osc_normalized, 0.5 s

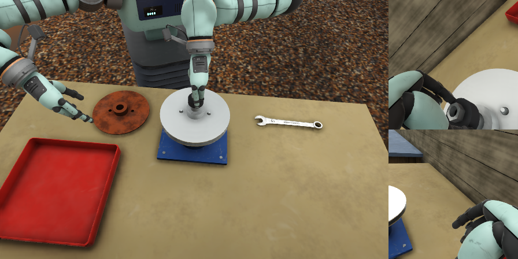R 540 -290 236, -12 52 -85, 98 21 0, 43, tips 12 1 104, 13 78 105, 5 37 62. L 555 -22 199, 0 0 -100, -98 20 0, 21, tips 13 -16 105, 13 -62 106, 5 -38 53. Base. Camera 926 -161 638, -52 20 -83, 31 95 3

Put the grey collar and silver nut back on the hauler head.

[0.000, 0.000, 0.000, 0.000, 0.000, 0.000, -0.08, 0.000, 0.000, 0.000, 0.000, 0.000, 0.000, 0.000, 0.000, 0.000, 0.004, -0.001, -0.046, 0.000, 0.000, 0.000, 0.86, 0.000, 0.000, 0.000, 0.000, 0.000, 0.000, 0.000, 0.000, 0.000, 0.000, 0.000, 0.000]
